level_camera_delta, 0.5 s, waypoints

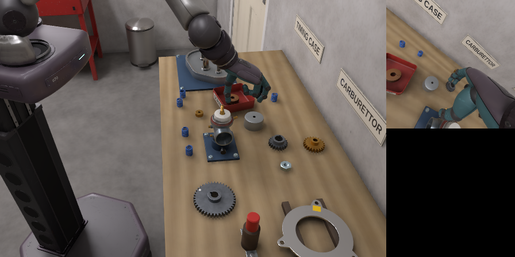R 132 552 779, 0 100 0, 100 0 10, 71, tips 15 4 124, 24 90 125, 7 90 125, -10 40 66, -22 39 60. Base. Camera 687, -1 65 76, 100 2 0

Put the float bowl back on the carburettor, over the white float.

R545566542501496499501t500500500i500500500m500500500r500501499l500500500
